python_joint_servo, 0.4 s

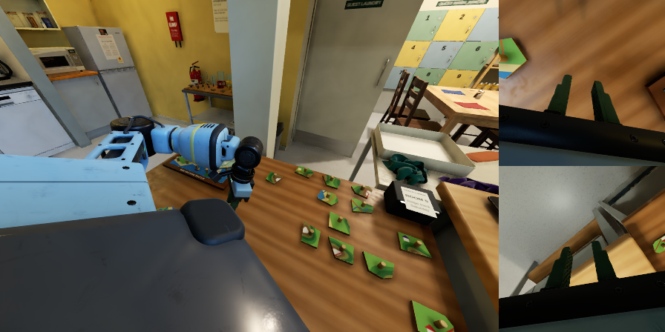R joints 126 76 -76 123 -76 107 -131, 385 -366 241, 0 0 -100, 0 100 0, 30. L joints 90 81 -71 126 88 -101 25, 319 402 71, -28 11 -95, 35 94 1, 30. Torso joints 396. Base. Head 56 38. Camera 167 71 513, 45 65 -61, 83 -56 0
right.servo_j([2.198, 1.325, -1.326, 2.146, -1.325, 1.871, -2.278])
right.gripper.move(0.030)
left.servo_j([1.567, 1.411, -1.246, 2.207, 1.544, -1.771, 0.445])
left.gripper.move(0.030)
torso.move(0.396)
base.move(0.000, 0.000, 0.000)
head.move(0.971, 0.661)

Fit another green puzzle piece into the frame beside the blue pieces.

left.servo_j([1.519, 1.213, -1.243, 2.289, 1.745, -1.790, 1.110])
head.move(0.969, 0.661)
